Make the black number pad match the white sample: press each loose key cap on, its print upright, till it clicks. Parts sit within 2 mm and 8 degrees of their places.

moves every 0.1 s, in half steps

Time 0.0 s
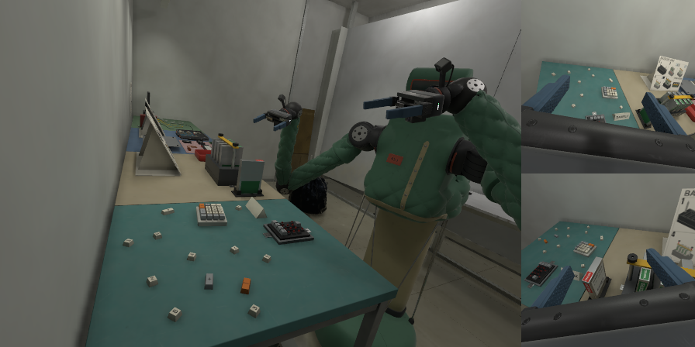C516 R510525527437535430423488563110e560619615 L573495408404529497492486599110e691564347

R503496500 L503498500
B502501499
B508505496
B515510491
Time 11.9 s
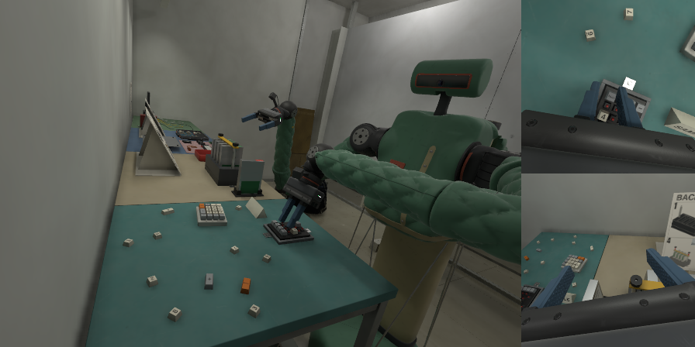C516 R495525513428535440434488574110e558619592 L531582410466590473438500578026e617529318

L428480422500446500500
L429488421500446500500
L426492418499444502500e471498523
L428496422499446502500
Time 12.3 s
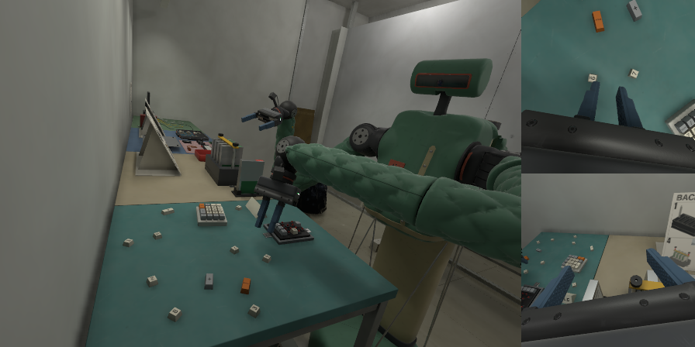C516 R495525513428535441434488574110e558619592 L515580392481591462411500546026e612529321

L428500422499446502500e463482530
L429508421499446502500e461476533
Re501502498 L430506419499448502500e458490536
L438514425499452502500
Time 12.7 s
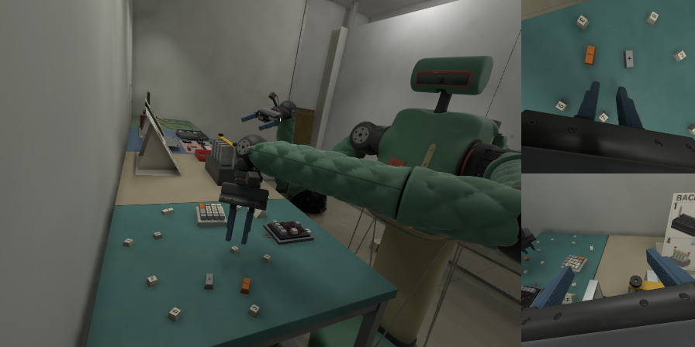C516 R495525513428535441434488574110e559619592 L499581375498590457400501507026e605524327

L449520435499460502500
L466518452499472502500
L482520467499484502500
L496512485499494502500
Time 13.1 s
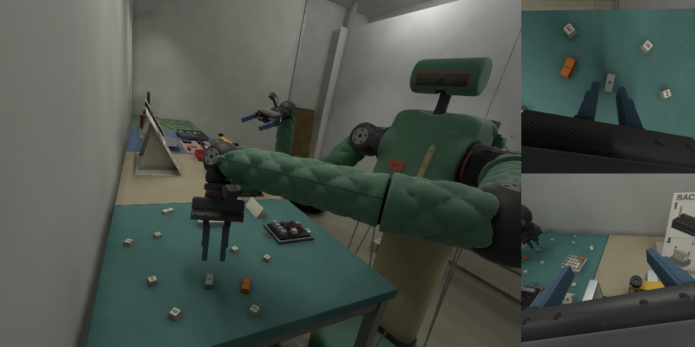C516 R495525513428535440434488574110e558619592 L490586364507590458401500484026e600528331

L502502494
hold
hold
L502510491
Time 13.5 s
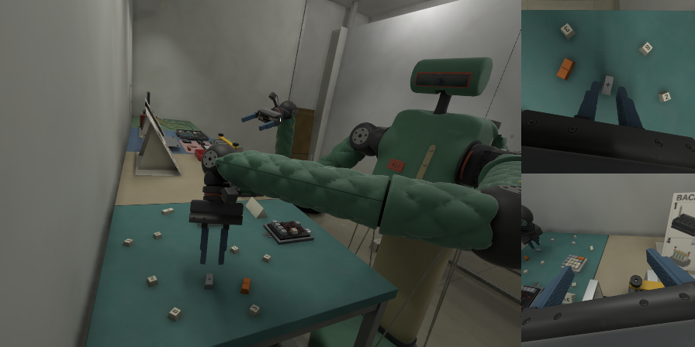C516 R495525513428535440434488574110e558619592 L490587363507590457401500483026e600528331

L503522482
L504526481
L503522485
L502518491
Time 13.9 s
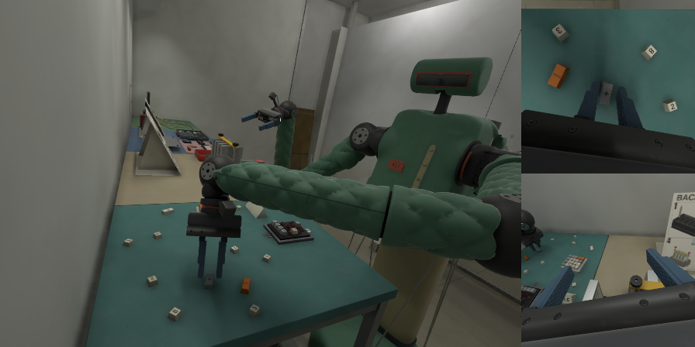C516 R495525513428535441434488574110e558619592 L490593359507590457401500483026e601531331

L502512497
L503504500
L503500500502502501485
hold
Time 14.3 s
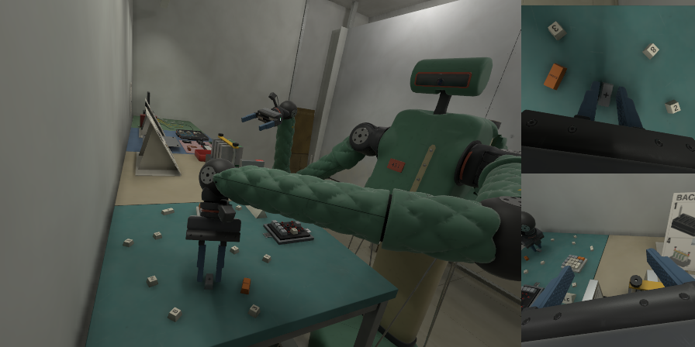C516 R495525513428535440434488574110e558619592 L490594359507590458401500484026e602532330

L504498498500500500500
hold
L503494502
L511476513500506500500
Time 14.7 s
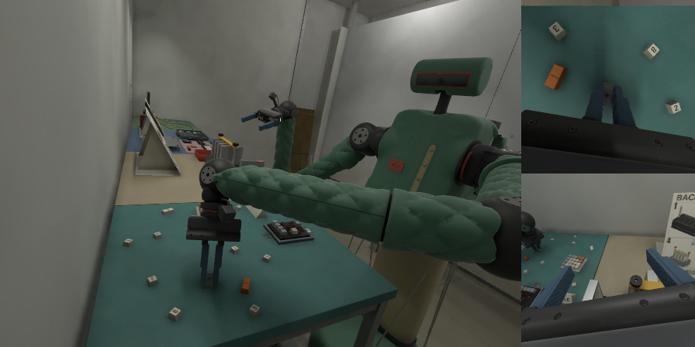C516 R495525513428535440434488574110e558619592 L490594359507590458401500485014e602532330

L520458530500516500500
L536452556500530500500
L551456580500542500500
L560464591500548500500
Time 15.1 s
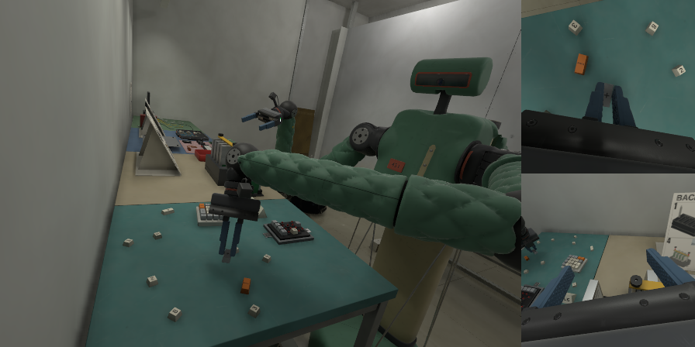C516 R496525513428535440434488574110e558619592 L498584373496590457400500510014e605527327

L563472601500552500500
L563480603501554498500e509484492
L565484605501556498500
L564488602500554500500
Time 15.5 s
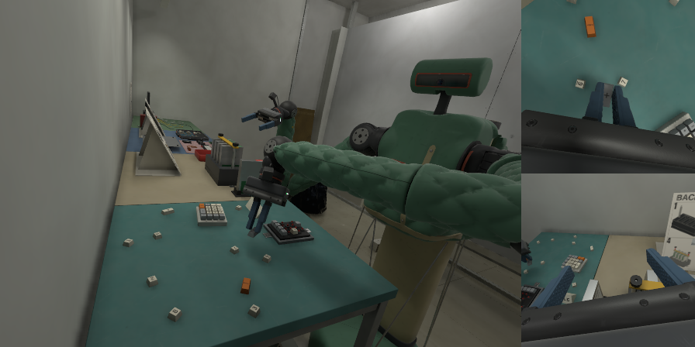C516 R495525513428535440434488574110e558619592 L512580396479590462413500549014e608523324

L566492606501554498500
L565496607501554498500
L566500606501554498500e487504511
L561506597501550498500e486502512
